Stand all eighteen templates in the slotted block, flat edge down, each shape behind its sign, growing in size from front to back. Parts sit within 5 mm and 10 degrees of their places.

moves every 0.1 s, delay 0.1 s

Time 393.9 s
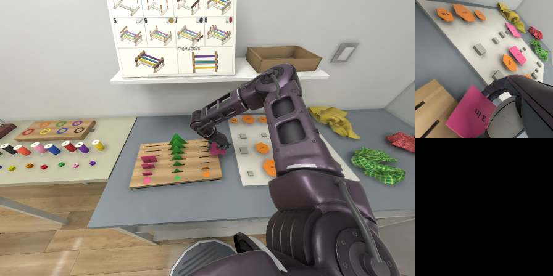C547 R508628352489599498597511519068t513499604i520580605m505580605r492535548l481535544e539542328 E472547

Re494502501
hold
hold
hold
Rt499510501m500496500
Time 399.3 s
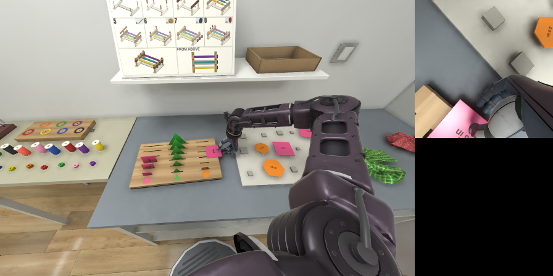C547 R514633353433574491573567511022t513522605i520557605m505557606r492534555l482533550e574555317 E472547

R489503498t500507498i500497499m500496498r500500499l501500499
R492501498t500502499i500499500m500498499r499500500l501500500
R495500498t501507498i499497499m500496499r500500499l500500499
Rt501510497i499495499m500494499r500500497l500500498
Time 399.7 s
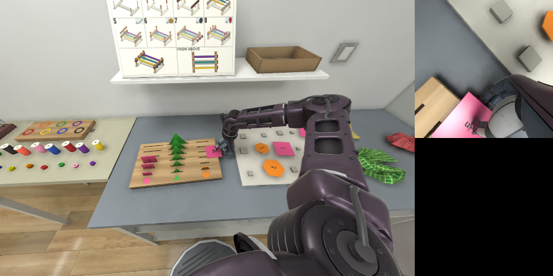C547 R510634352433574491573567511015t513527603i520555605m505553604r491534555l482533549e571555319 E472547

Rt501511496i499494498m500494498
Rt500503499i500498500m500498500l501501498
Rt500500501r500500498l501501498
Rt500501500
Rt500503500i500498500m500499500r500501498l500500498
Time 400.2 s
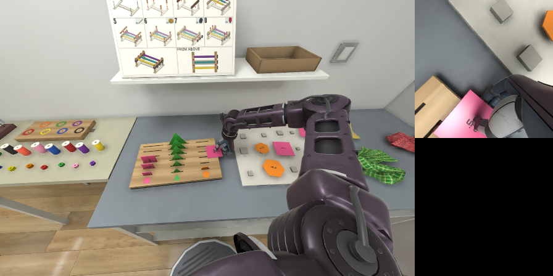C547 R510634352433574491573567511007t513531603i519552604m505550604r492534551l483534546e571555319 E472547

R500498499t500502500i500499500l500500499
R500496500r500501500
R500494500t500503500i500498500m500498500l500500501
R499493499t500505499i500497500
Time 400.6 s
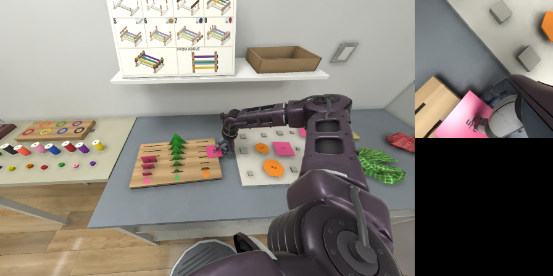C547 R510633352433574491573567511007t513531603i519552604m505549604r492535550l482534545e571555319 E472547

R499492499t501506498i500496499m500497499r500500499l500501500
R499492499t501507497i500496499m500495498
R498492499t501508497i499496499m500494498l500500499
R498492499i499496499m500494498r500501498l500500499
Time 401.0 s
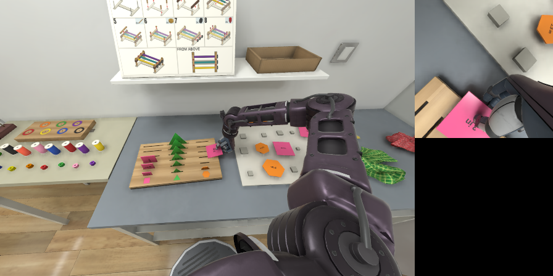C547 R510630352433574491573567511001t514534602i520549604m505548604r492535550l482535545e572554318 E472547

R497491499t501508498l500500498
R496490499t501510497i500496499m499494498
R495487499m499494497r499501499l500501499
R495483498t501510496i499495498
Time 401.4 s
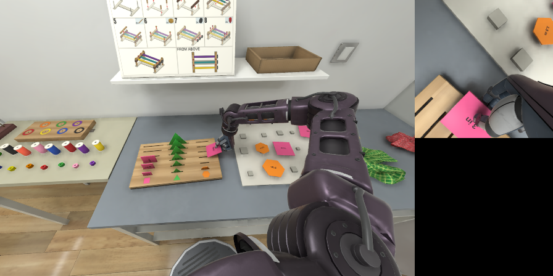C547 R509627352433574491573567511000t514535603i519548604m505546604r492536548l482534544e572553318 E472547

R495481498i499494498m500494497r500500499
R496486498t500510496l500500499
R498494499m500495498r500500499
hold
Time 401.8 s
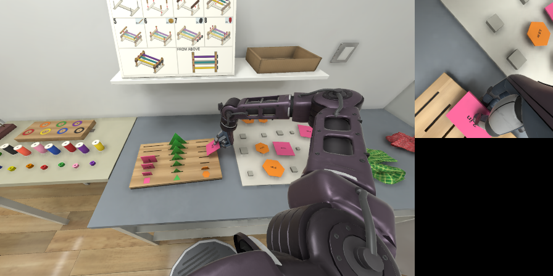C547 R507621352433574491573567511000t514535603i519547604m505545604r492536547l481535543e572551318 E472547

hold
hold
R495497499500497499500t500510496m500496498
R490494500500494499500t500507497i500497499m500497499
R482490500501490498500t499505498m500498499
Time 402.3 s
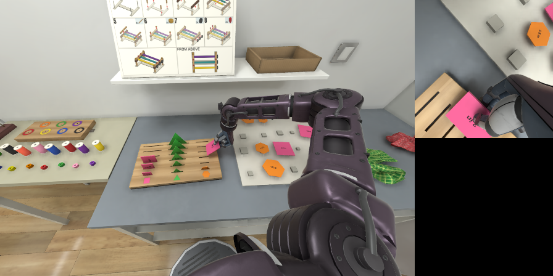C547 R507621352434574490573567511000t514535603i519547604m505545604r491536547l481535542e572551318 E472547

R476487500502486497500t499504499i500498500m500499500
R471484501502483496500t499503499i500499500l501500501e473489513
R468482501502481496500t499502499m500499500r500500501e470488513
R467482501503480496500t500503499r500499502e467484512
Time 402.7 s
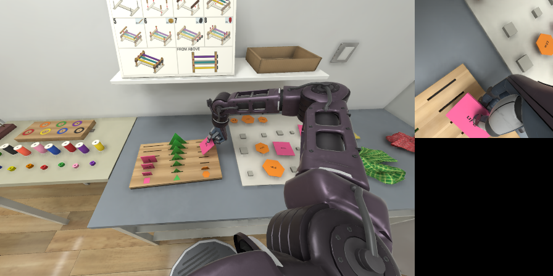C547 R499616352439577480573564526000t513534603i520547605m505546604r491536547l481535543e564548322 E472547

R467482500503480496500l500499501e467480509
R467482500503480497500t500503499l500499502e466482508
R467483500503480497500r500500501e466483506
R467487500504481497500r500500501e466485504
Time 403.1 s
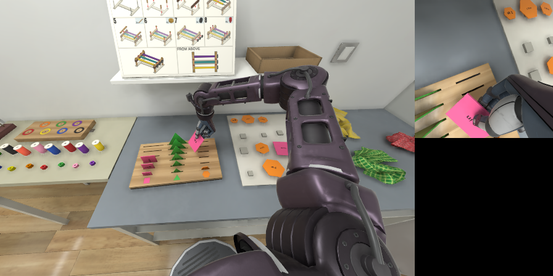C547 R486609352451581468566559547000t513534603i520547605m505546605r491535549l482534544e551541326 E472547

R467490500504481497500r500500501e466489503
R467494500504480497500e467496503
R467497500504480498500e468498502
R467500499505480499500l501500501e469502502
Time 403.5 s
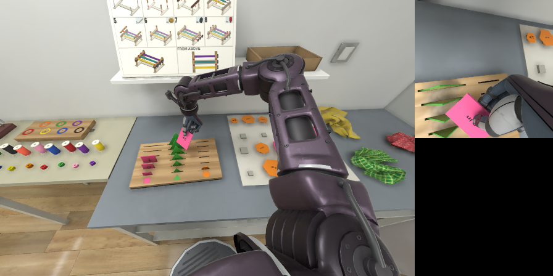C547 R474605352465585460552553566000t513534603i520547605m505546605r491535550l482534545e537537327 E472547

R467502499505481499500t500502500r500500501
R467505499505481499500
R467507499505480499500
R467509499505480499500
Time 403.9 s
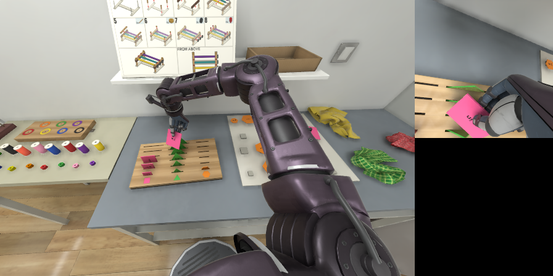C547 R461606352478588457533548581001t513533604i520547605m505546605r492535551l482534546e524538328 E472547

R467509499505480500500
R467511499505480500500
R467512499505480501500t500503499
R467513499505481501500
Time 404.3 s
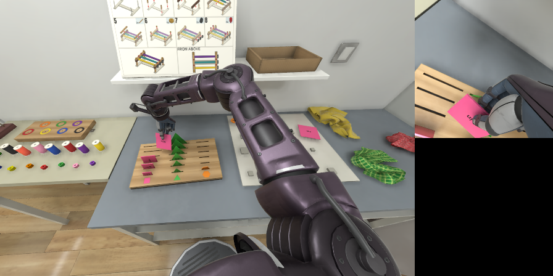C547 R448610352491591458509542590001t513534604i520547605m505546605r492535551l482534546e513542326 E472547

R468513498505481501500
R471513498505483501500
R474513498504485502500
R481512499503489501500
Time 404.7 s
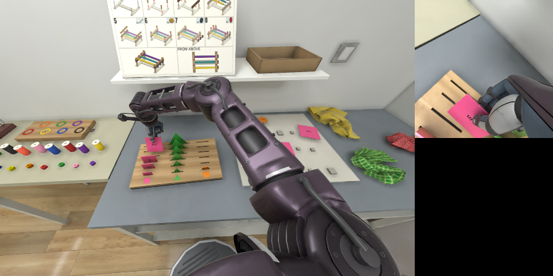C547 R436616352500593463485536592000t513534604i520547605m505546605r492535551l482534546e502549324 E472547

R488509499502492501500
R494504499
hold
R500499499501500500500
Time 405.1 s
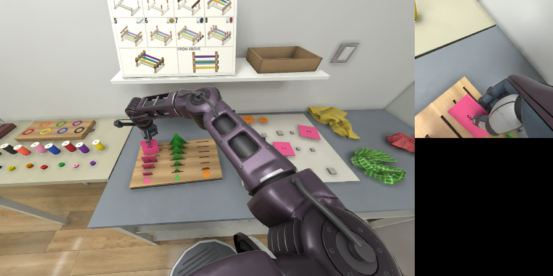C547 R431620352503594466473534590000t513534604i520547605m505546605r492535551l482534546e497553322 E472547

R500499499
hold
R499500498498501499500
R499501498494502496500
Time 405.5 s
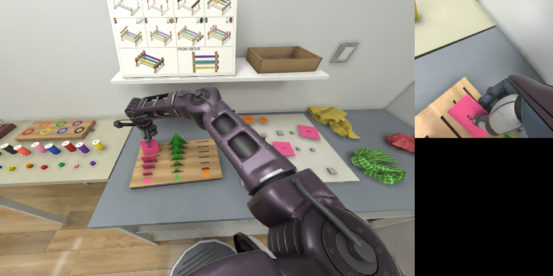C547 R431620353503594467473533590000t513534604i520547605m505546605r492535551l482534546e497553322 E472547

R499501499490503494500
R500501499489503494500
R500502498491502495500
R500502498
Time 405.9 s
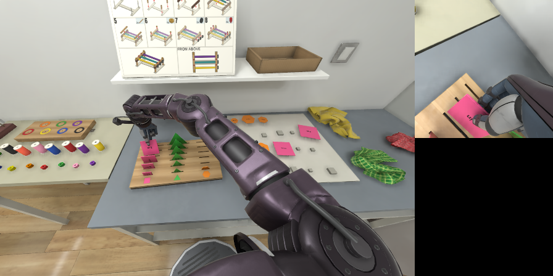C547 R431620352508589456479545587000t513534604i520547605m505546605r492535551l482534546e491557318 E472547

R500502498
R501502499
R500501497505501500500
R499499493511501501500
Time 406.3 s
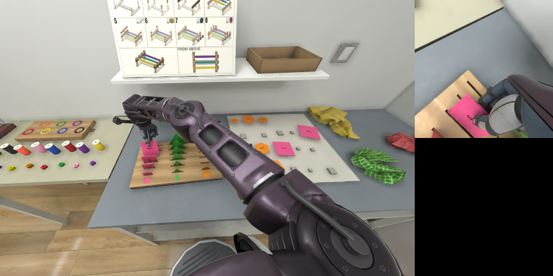C547 R431621352510587452481549585000t513534604i520547605m505546605r492535551l482534546e488559316 E472547

R499497489517500502500
R500497486518500503500
R501498485518500503500
R501500486518500503500e509489504
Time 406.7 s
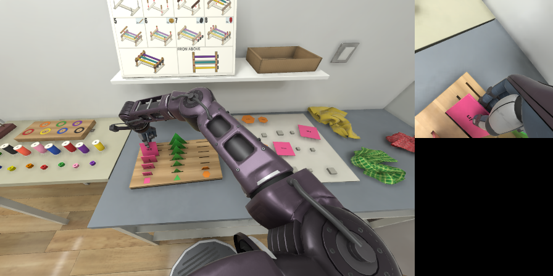C547 R430621349507595470480531593000t513534604i520547605m505546605r492535551l482534546e494551320 E472547

R502501486518500504500e509495504
R504503486518500506500e510501505
R505504489515501506500e510506505
R503505494508501505500e508508504
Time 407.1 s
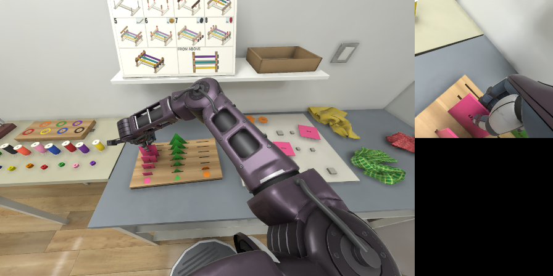C547 R431621345502600494479506598000t513534604i520547605m505546605r492535551l482534546e498548322 E472547

R501504498502500503500e504504502
hold
hold
hold
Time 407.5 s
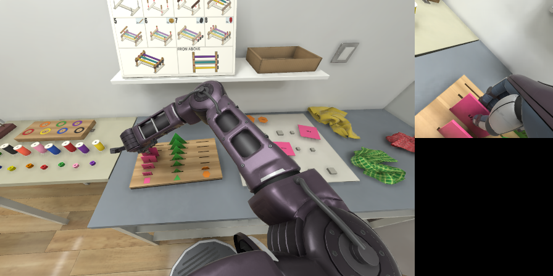C547 R432623344497600501479498598000t513534604i520547605m505546605r492535551l482534546e500550323 E472547

R500499499t501502499m500499500
Rt500501500i500499500
Rt500499500i500501500m500501500
Rt500497500i500503500m500503500
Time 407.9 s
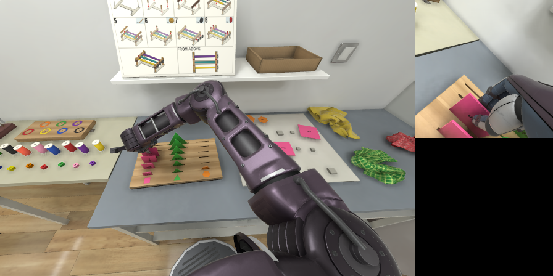C547 R432623344497600501479498598001t513533604i520548605m505546605r492535551l482534546e500550323 E472547

Rt500497500i500504500m500504500
Rt500496500i500503500m500504500
Ri500501500r500500502l500500501
Rt500497500l500499502
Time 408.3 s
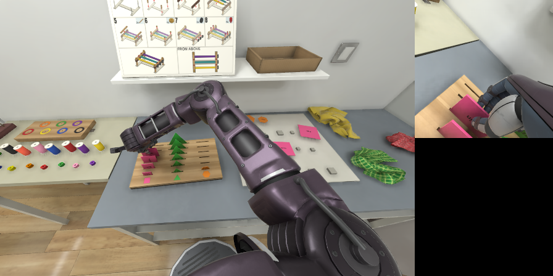C547 R432623344497600501479498598008t513530604i520551605m505550605r492535551l482534546e500550323 E472547

Rm500501500l500499502
R500499499i500501500r500500502l500499502
R500498499
R500496499l500500501
R500495498r500499501l500500501
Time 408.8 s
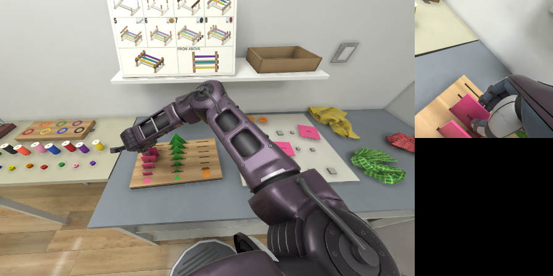C547 R432623344497600501479498598011t513528604i520552605m505552605r492535554l482533549e500549323 E472547

R500494498
R500493499
R500493499r500499501
R500493499
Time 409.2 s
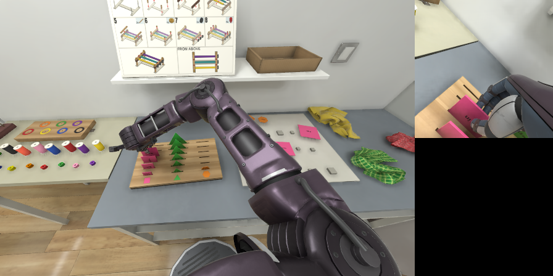C547 R432621344497600501479498598012t513528604i520552605m505552605r492534555l482533550e500548323 E472547

R503491499
R509489500500501500500t499492500i500507500m500507500
R520488500t499480500i500519500m500519500
R531489501500502500500t500470501i500529501m500526501
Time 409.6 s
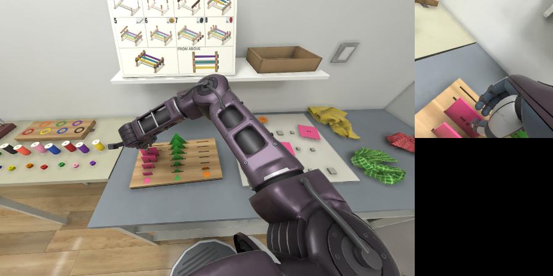C547 R434617344497600501479498598014t513526604i520553605m505553605r492533555l482533550e503546324 E472547

R544491503500502500500t501472500i500528500m500531500
R552494503500503500500t500479498
R556497503500503499500t500489498i500509498
R558500503500503499500i500504499
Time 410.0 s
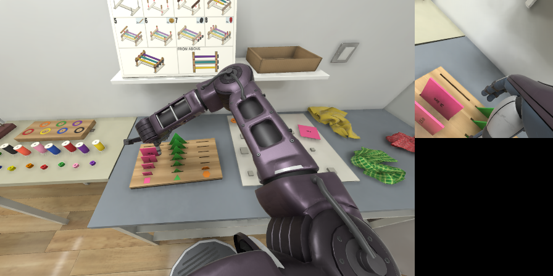C547 R449614345496600501482498598078t513494605i520585605m505586606r492533556l482533550e517541327 E472547

R557501503500502499500
R557503503500503499500
R557504503500503499500e552499494
R558505503500503499500e553501490
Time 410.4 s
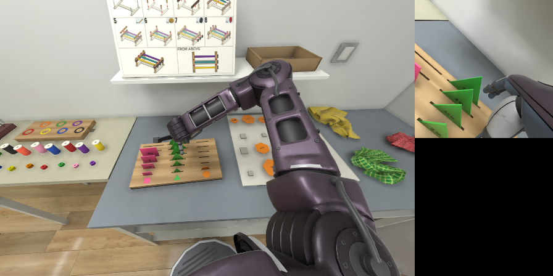C547 R472614347497600502486498599081t513489603i520589604m505589605r492533556l482533550e538540328 E472547

R557505503500503499500e555505487
R557505503500503499500e560515482
R557504503500503499500e561521476
R557505503500503499500e562526469
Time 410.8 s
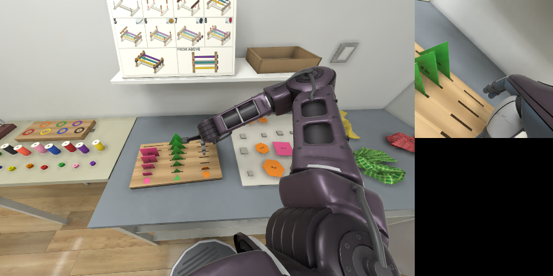C547 R495617349497600502490498599081t513489603i520589604m505589605r492533556l482533550e560543323 E472547

R557505503500503500500e556524464
R557505503500503500500e552522460
R557504504500503499500e546518458
R557505504500503499500
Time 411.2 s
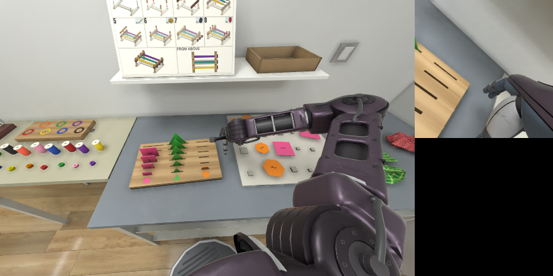C547 R518619351497600502494498600081t513489603i520589604m505589605r492533556l482533550e583552310 E472547

R557505504
R557505504501503499500
R557504504501503499500
R556504504500503499500
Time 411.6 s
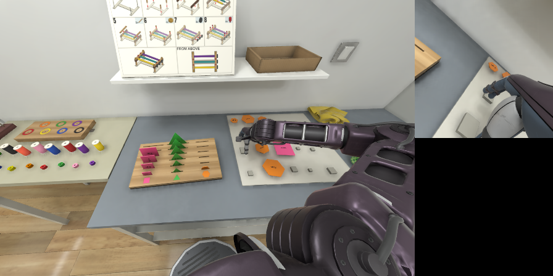C547 R541621353498600502497498600081t513489603i520589604m505589605r492533556l482533550e597558292 E472547

R557505504500503499500
R556506504500503499500
R556506504500503500500
R555507504500503500500
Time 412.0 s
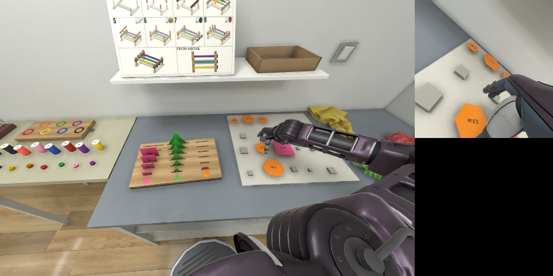C547 R564623354499600502501498600081t513489603i520589604m505589605r492533556l482533550e603560278 E472547

R551508503500503499500e504501485
R544508503e502501492
R533507503500502499500e501502495
R522506502e500501500
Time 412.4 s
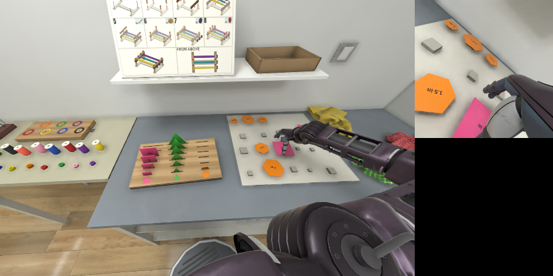C547 R585626356499600502504498600081t513489603i520589604m505589605r492533556l482533550e605561272 E472547

R510503501
hold
hold
hold
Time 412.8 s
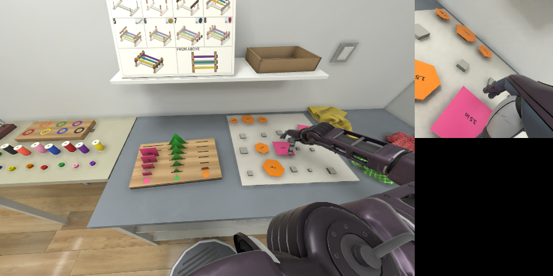C547 R591628357500600502506498600081t513489603i520589604m505589605r492533556l482533550e605561271 E472547

hold
R498500500
hold
R497500500
R498500500
hold
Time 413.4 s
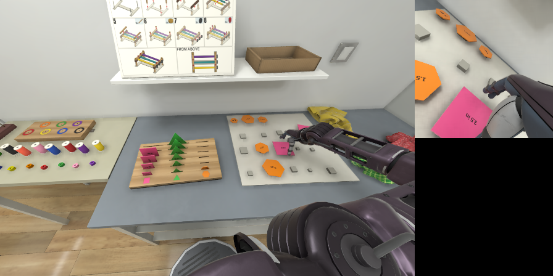C547 R591628357500600502506498600081t513489603i520589604m505589605r492533556l482533550e605561271 E472547

hold
R499505500
R499510501
R500514501501499500500
R499513501
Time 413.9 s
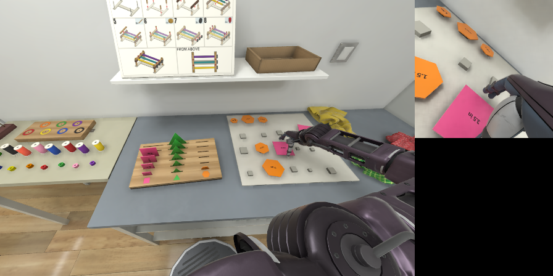C547 R591631357500600502506498600081t513489603i520589604m505589605r492533556l482533550e605561273 E472547

R499509500
R499505500
hold
hold
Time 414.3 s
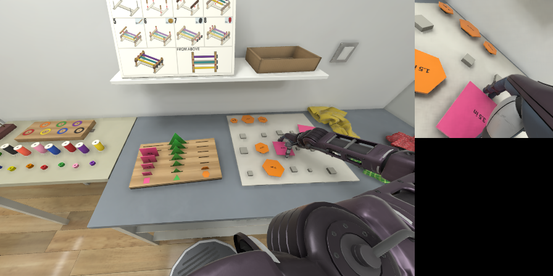C547 R591634357500600503505497600081t513489603i520589604m505589605r492533556l482533550e605561274 E472547

hold
Rt500509501i500495501m500495500
hold
Rt500508501i500494501m500495500
Rt500505501i500497501m500499500
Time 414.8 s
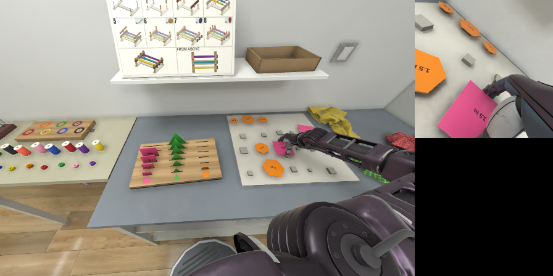C547 R591634357500600503505497600081t513493604i520587605m505587605r492533556l482533550e605561274 E472547

Rt500508502i499494502m500496501r500501498l501500499
Rt500510502m500495501r500500497l501500498
Rt500511502i499493502
Rr500500498l501500498
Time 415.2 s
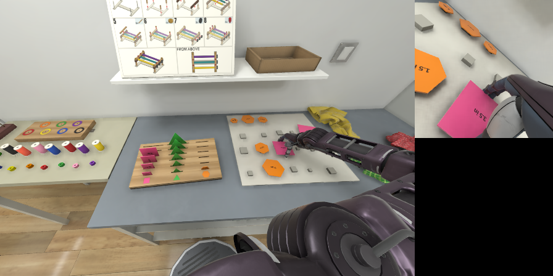C547 R591634357500600503505497600081t513494604i520587605m505587605r492534554l482533549e605561274 E472547

Rr500500498l500500498
hold
Rr500500498l500500498
hold
R499498499
R498496499499500499500r500501498l500501499
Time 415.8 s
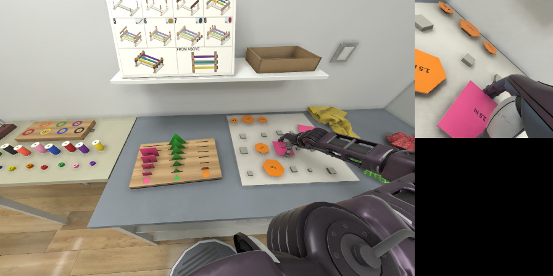C547 R591634357500600503505497600080t513494604i520587605m505587605r492534550l482533545e605561274 E472547

R498491499
R498486500
R499481500
R499480500
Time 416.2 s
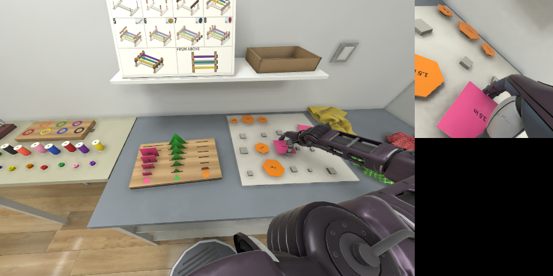C547 R591630357501600502505498600080t513494604i520587605m505587605r492534549l482534544e605560273 E472547

R499487500
Ri500494501r500501499l500501499
R499499500
hold
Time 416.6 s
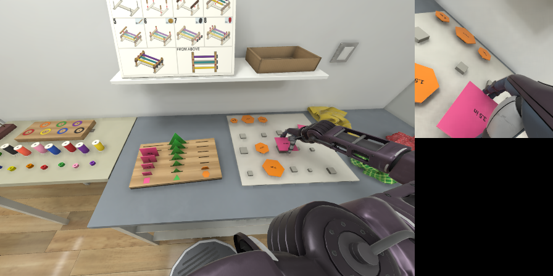C547 R591626357501600502505498600080t513494604i520586605m505587605r492535548l482534544e605560272 E472547

hold
R493499501500503500500
R486498503500506500500
R476496506499510500500
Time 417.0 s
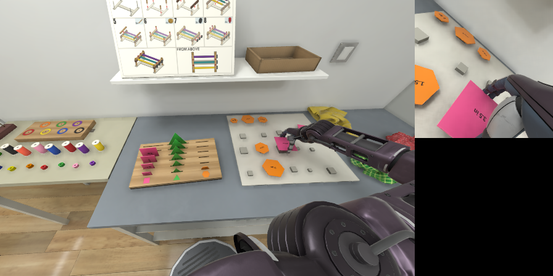C547 R590626357500600502507498600080t513494604i520586605m505587605r492535548l482535543e605560272 E472547

R468495509499514501500
R461495510499517501500
R458495510499519500500
R456496510499520500500
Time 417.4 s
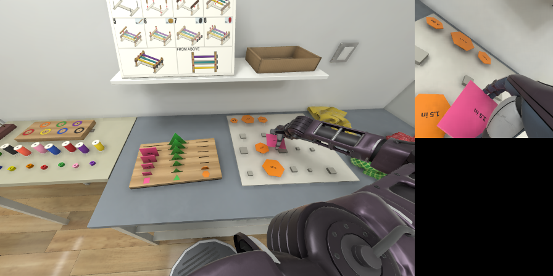C547 R577624361500600500527500596080t513494604i520586605m505587605r492535548l482535543e603559279 E472547

R456497509499520501500
R456498507499519501500
R456499506499520501500
R456499504499520501500e467491543
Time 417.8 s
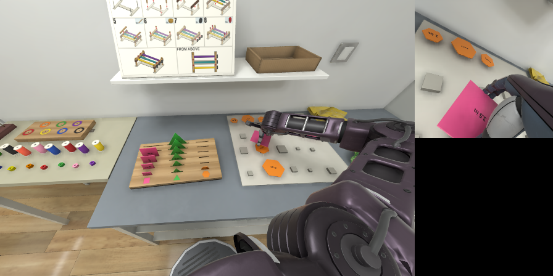C547 R560623364499600499552501586080t513494604i520586605m505587605r492535548l482535543e595557295 E472547

R456500502498520502500
R456500500498519502500
R456500499499520502500
R458498498500520501500e448468534
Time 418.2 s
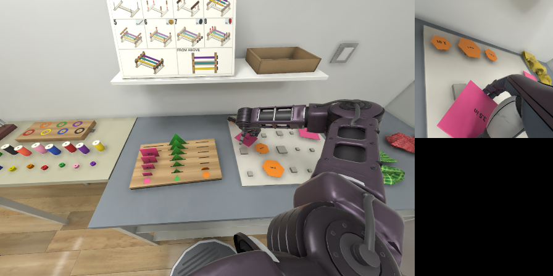C547 R543624364496600497573505568080t513494604i520587605m505587605r492535548l482535543e581554311 E472547

R459497496500520501500e446469529
R459499493499520501500e447479523
R458502492499520501500e447486519
R457505491500520501500e449492515
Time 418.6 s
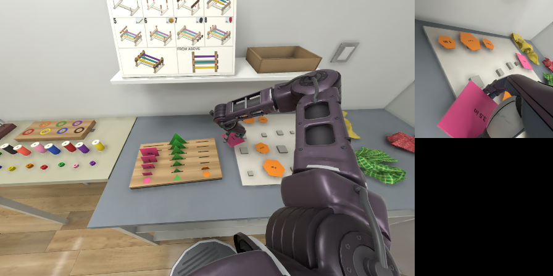C547 R526623363494600498589506546080t513494604i520586605m505587605r492535548l482535543e560543323 E472547

R457508490500520502500e451499512
R462510490500518502500e459504508
R467511491500515502500e463507506
R475510492500511501500
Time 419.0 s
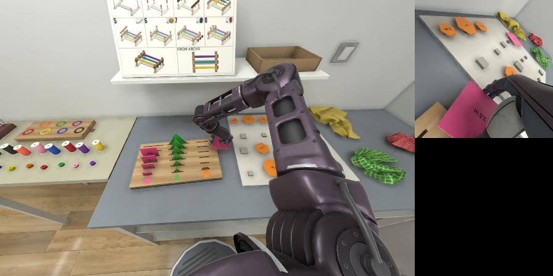C547 R510627359492600500597508521080t513494604i520586605m505587605r492535548l482535543e541542328 E472547

R483507495500508501500
R491504497
R497501498
hold
